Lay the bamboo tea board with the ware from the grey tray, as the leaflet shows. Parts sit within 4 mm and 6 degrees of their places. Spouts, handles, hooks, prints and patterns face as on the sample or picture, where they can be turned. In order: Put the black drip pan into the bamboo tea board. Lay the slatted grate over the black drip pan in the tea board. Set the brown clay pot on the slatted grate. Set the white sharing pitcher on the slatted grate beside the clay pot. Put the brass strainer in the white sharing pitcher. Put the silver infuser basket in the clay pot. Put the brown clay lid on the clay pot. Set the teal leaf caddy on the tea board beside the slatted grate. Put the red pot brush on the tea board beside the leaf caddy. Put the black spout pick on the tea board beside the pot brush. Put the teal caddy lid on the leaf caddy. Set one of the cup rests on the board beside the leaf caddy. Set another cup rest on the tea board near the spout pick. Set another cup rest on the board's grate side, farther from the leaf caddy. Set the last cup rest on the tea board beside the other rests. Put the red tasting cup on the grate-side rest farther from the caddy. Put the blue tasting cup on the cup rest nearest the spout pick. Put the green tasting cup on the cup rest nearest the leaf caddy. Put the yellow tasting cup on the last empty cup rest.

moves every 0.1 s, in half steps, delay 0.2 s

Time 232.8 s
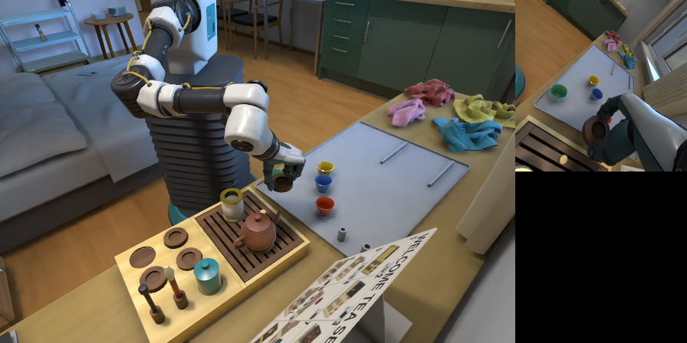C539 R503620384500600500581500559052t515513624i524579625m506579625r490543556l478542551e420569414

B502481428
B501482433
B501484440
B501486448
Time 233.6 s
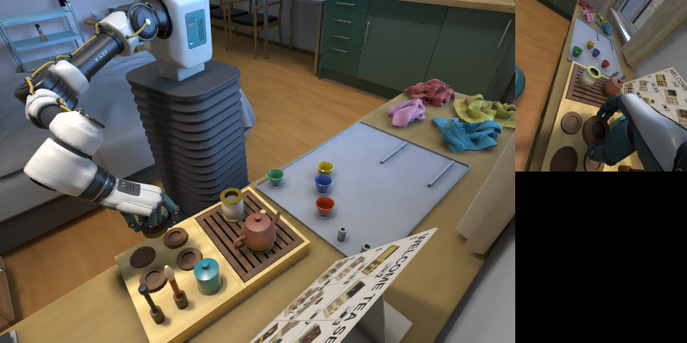C539 R433620354500600500597500523052t515513624i524579625m506579625r490543556l478542551e368569413

hold
hold
hold
hold
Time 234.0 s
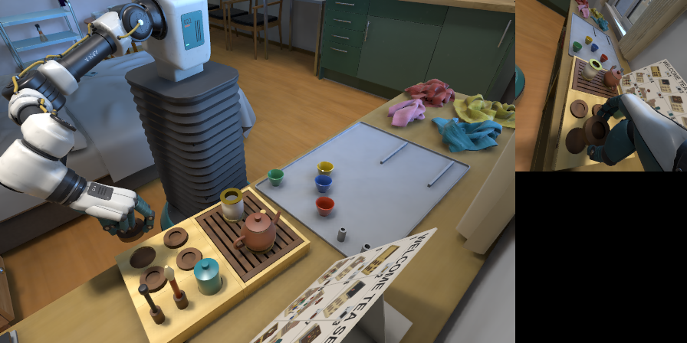C539 R424620352500600500598500519052t515513624i524579625m506579625r490543556l478542551e362569414

hold
R497520503t502510499i500496500
R497548503
R494576502
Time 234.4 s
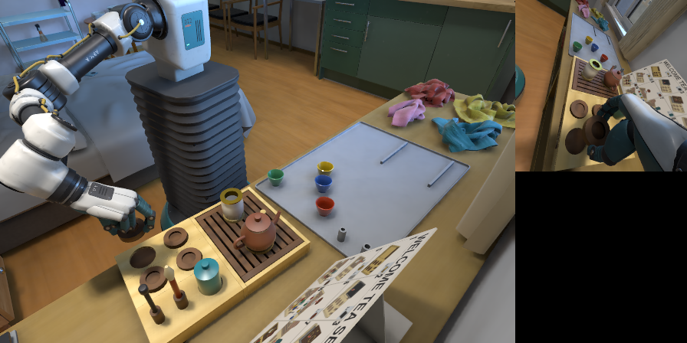C539 R424620352500600500598500519052t515513624i524579625m506579625r490543556l478542551e362569414

R494588500
R496576501498500501500
R499556504
R499532504
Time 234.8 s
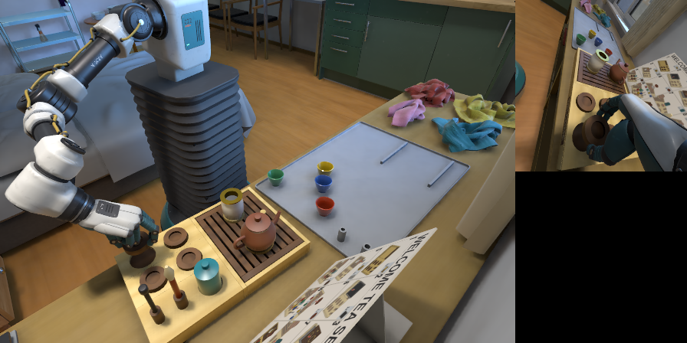C539 R423634352500600500598499519051t516513624i524580625m506579625r490543556l478542551e366578416

R499518504t499509499i500495500
R501506502
R501502502
R499500502
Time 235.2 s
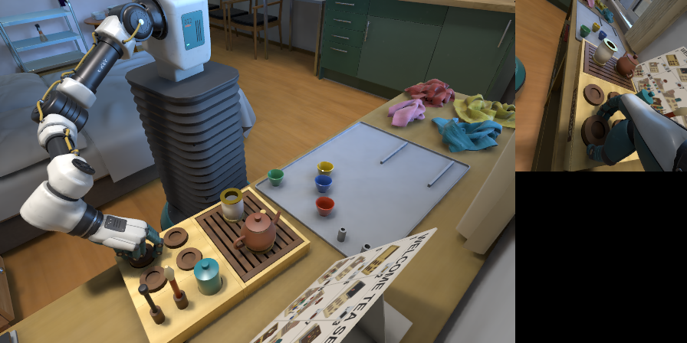C539 R423643352500600500598500519051t516513624i524580625m506579625r490543556l478542551e369584417

hold
hold
Rt500505500i500498500m500498500
Rt501500500i501500500m500499500
Rt500498500i500502500m500502500
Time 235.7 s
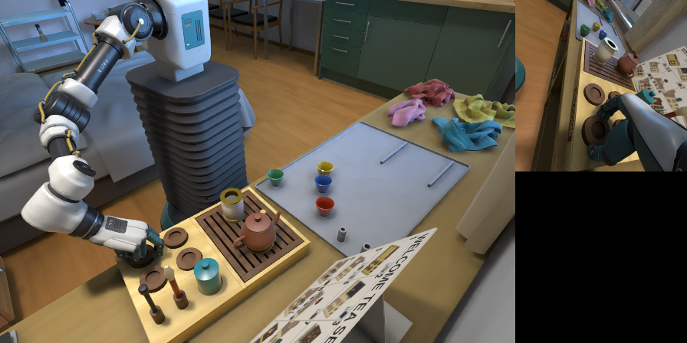C539 R423643352500600499598500519051t515513624i524580625m506579625r490543556l478542551e369585417

Rt500496500i500505500m500504500
Rt500496500m500504500
hold
Rt500497500i500503500
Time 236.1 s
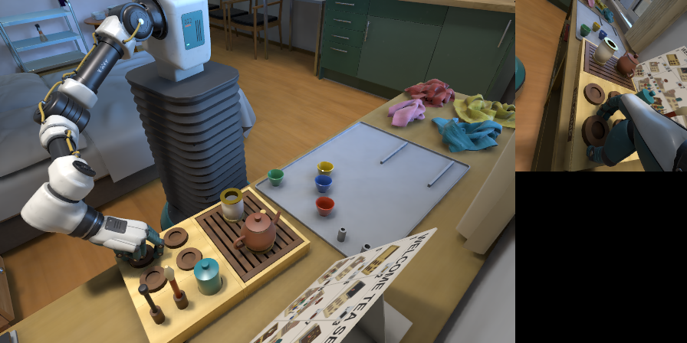C539 R423643352500600499598500519056t515511624i525582625m506582625r490543556l478542551e369585417

Ri500503500
Rt500498500i500504500
Rt500498500
R501490504
R503474505
R519456509t499500500m500501500r500499502l500499501
R549446520500502500500t500501500i500499500r500498506l501497503
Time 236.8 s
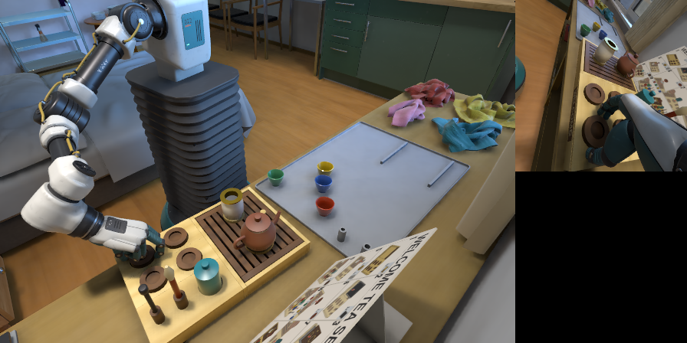C539 R423643352500600500598500519063t515507624i524586625m506584625r490543556l478542551e369584417

R576446530t500502500i499499500r500499505l501498505
R595450537500504500500r500499503
R604454541i499499500r500500502l500500502
R608460542500504500500i500499500r500500502l500501503
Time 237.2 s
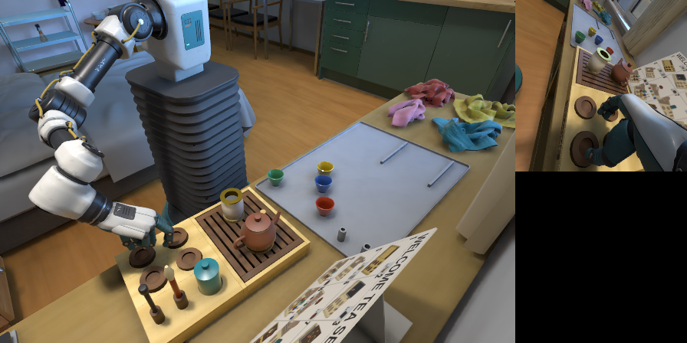C539 R431634355500600500598500518063t515508624i524586625m506585625r490541560l479539554e369583417

R608464540499504498500r500500502
R608468540499504498500r500500502l500500503
R608470540500504500500r500500502
R610474541500504500500r500500502
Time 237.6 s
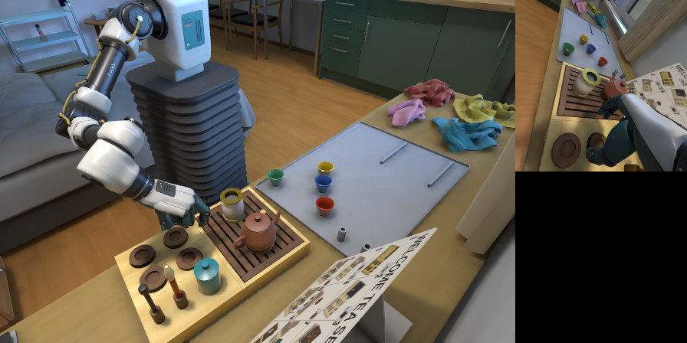C539 R453627362500600500599500515061t515509624i524585625m506585625r490541563l478540557e381593418

R610476541500504500500r500500502
R610480541500504500500
R611482543500504500500
R611486543498504501500
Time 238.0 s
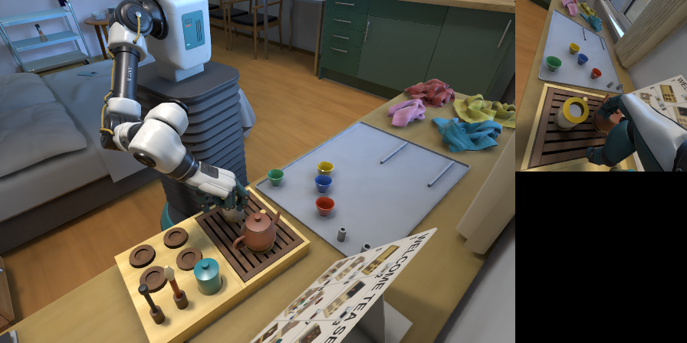C539 R475622370500600500599500512061t515509624i524585625m506585625r490541565l478539559e404602421

R611490543498504501500
R612496541500504500500
R612500541500504500500
R610506541
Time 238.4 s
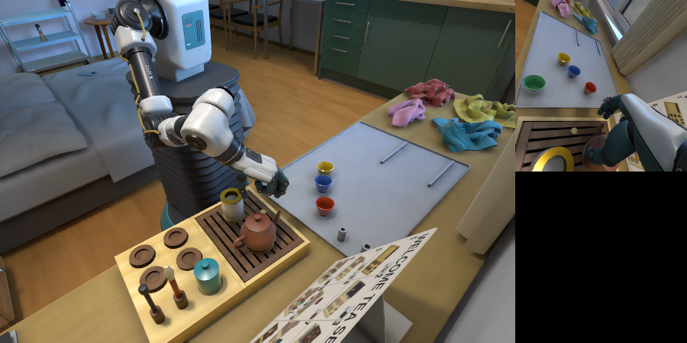C539 R498620378500600500600500509061t515509624i524585625m506585625r490541566l478539559e429604429

R608518542498504499500
R606530540
R594546535500504500500
R580564531
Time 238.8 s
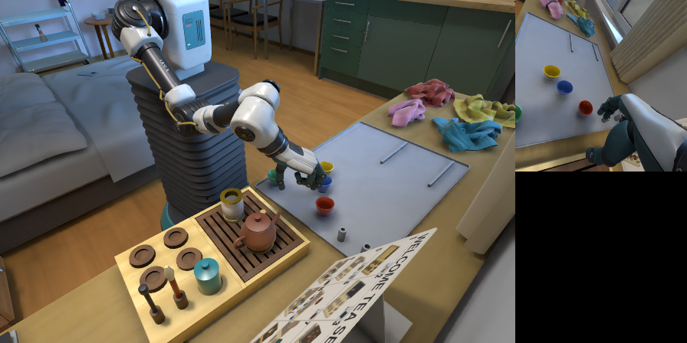C539 R521622386500600500600500507061t515509624i524585625m506585625r490541566l478539559e449600438

R556572523
R530564513498502499500
R509542504
hold
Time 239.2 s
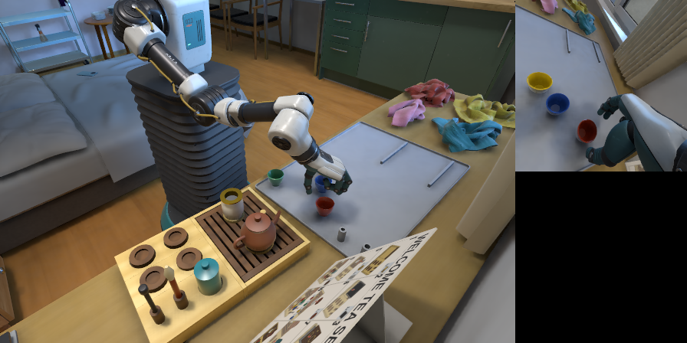C539 R537634392499600501600501506061t515509624i524585625m506585625r490541566l478539559e459594444

hold
hold
hold
hold
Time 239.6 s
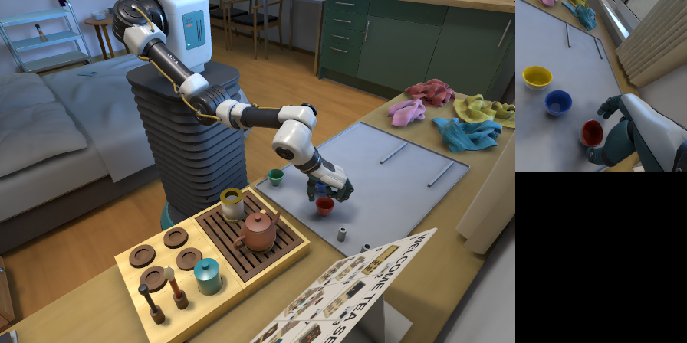C539 R539640392500600500600500505061t515509624i524585625m506585625r490541566l478539559e459594445

hold
hold
R498496501
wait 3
R501504504t500501500i500499500m500499500
R501514504499500498500
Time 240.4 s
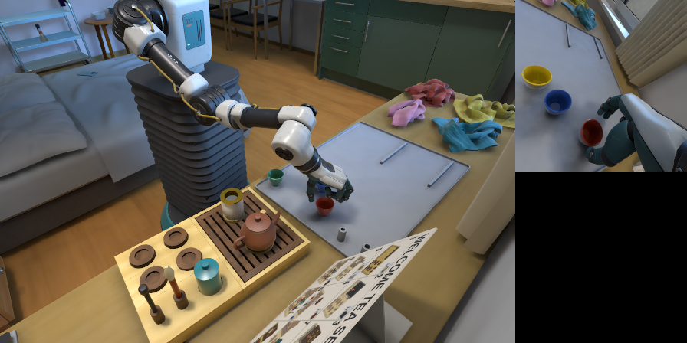C539 R538640392500600500600500505061t515509624i524585625m506585625r490541566l478539559e459595445

R501522504
R499526502
R499522502500500500500
R499516502
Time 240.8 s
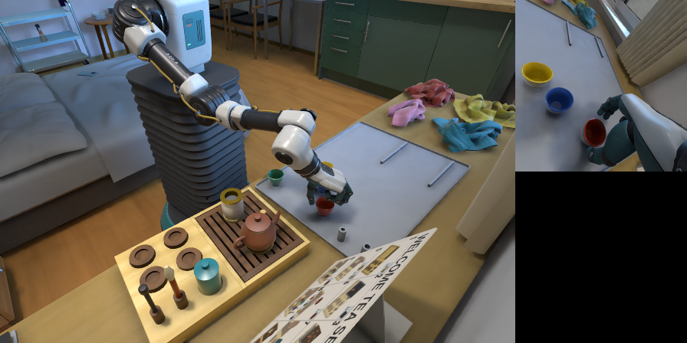C539 R539644392500600500600500505060t515509624i524584625m506584625r490541566l478539559e459595445

R501506502
hold
hold
R499496504t500505500i500495500m500495500
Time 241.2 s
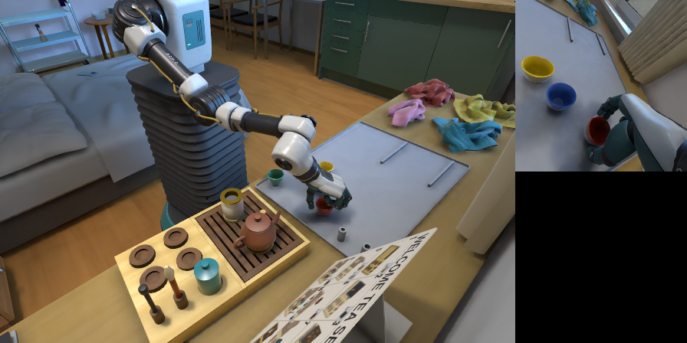C539 R539647392500600500600500505060t515509624i524584625m506584625r490541566l478539559e459595445

hold
Rt500505500i500495500m500495500
Rt500504500i500495500m500495500
Rt500504500i500495500m500495500
Rt500504500i500495500m500495500
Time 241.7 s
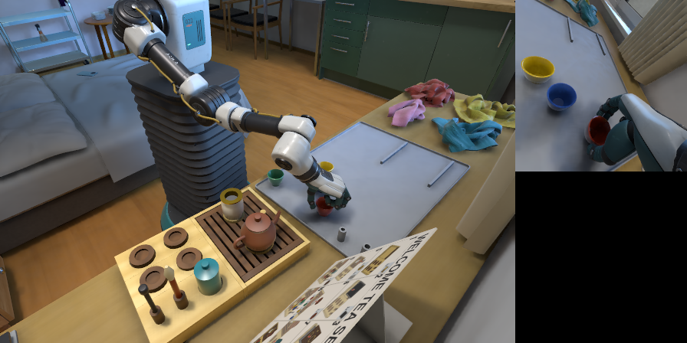C539 R539647392500600500600500505050t515514624i524579625m506579625r490541566l478539559e459595445

Rt500499500i500495500m500495500
Rt500501500i500499500m500499500
Rt500507499i500498499m500498499r500500499
Rt501513498i499497499m500498498r500500497l501500497
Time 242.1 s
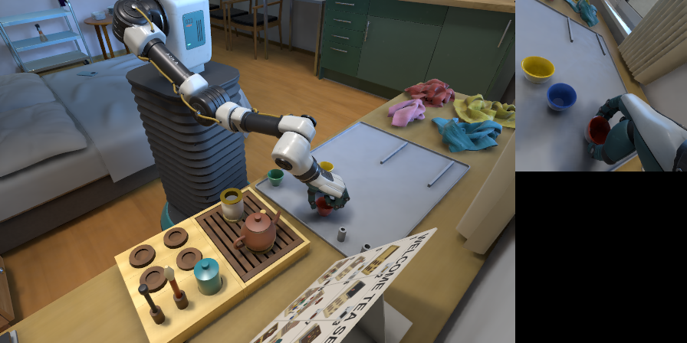C539 R539647392500600500600500505044t515515625i524574626m506574626r490541566l478539559e459595445

R499492502t501513498i499495499m500496498
R499476502i499494500m500494499r500500497
R494452502500502500500i500493499r500500497l501501498
R482424496500506500500l501501498
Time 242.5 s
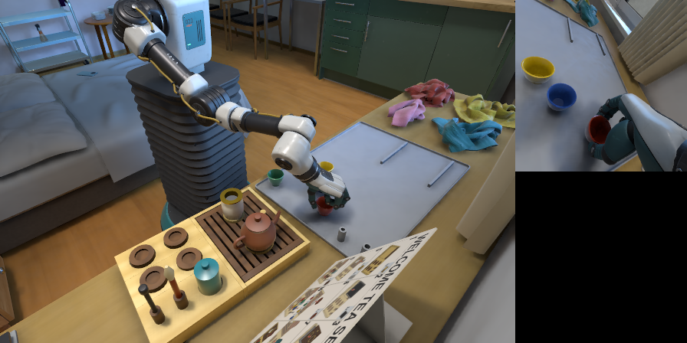C539 R539646392500600500600500505042t515518624i524575625m506574625r490541563l479539557e459595445

R465406493500514500500r500500497l500500498
R441406487500522500500i499494499r500500497l500500498
R421414482500530500500
R405430475501534502500r500501497l500501498
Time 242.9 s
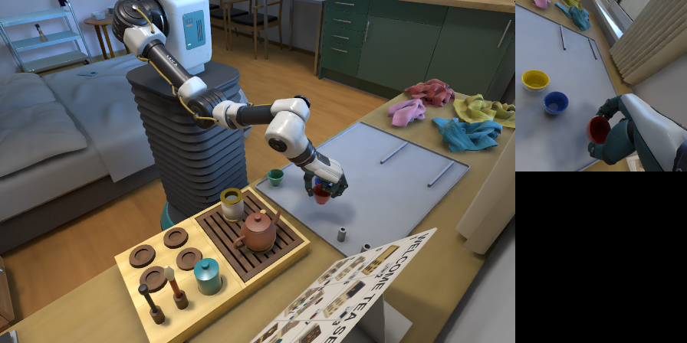C539 R534632391501600500600499498041t515517624i524574625m506574625r490541560l479540554e457597445

R398444473501538502500
R393456472501540502500
R391464473500542500500r499501499l500501499
R391474473500542500500
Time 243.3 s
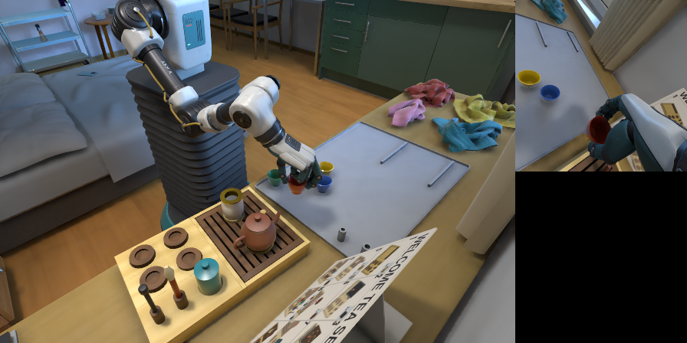C539 R515619386501600500597499474041t515517624i524574625m506574625r491541557l479541552e448605444

R391482473501542502500
R391486471502542501500
R393490472501540502500
R393498472501540502500
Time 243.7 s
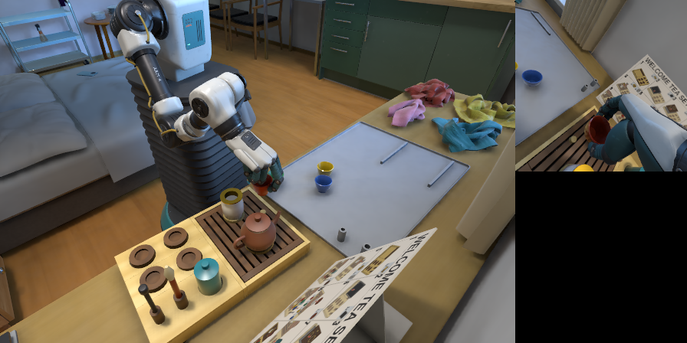C539 R493614380501600500585499447041t515517624i524574625m506574625r490542556l478542551e432612441

R393504472500540500500
R393510472500542500500
R391516473500542500500
R394524474500540500500
